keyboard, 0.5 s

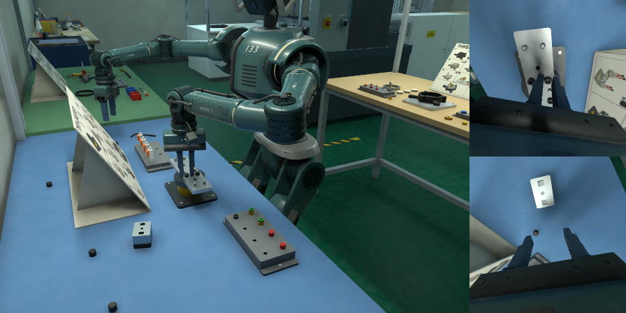R -478 450 1357, 0 100 -1, 9 1 100, 58. L -132 471 925, 1 100 0, -99 1 -11, 17. Base. Camera 556, 0 42 91, 100 -1 0

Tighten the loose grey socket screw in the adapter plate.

L> x17
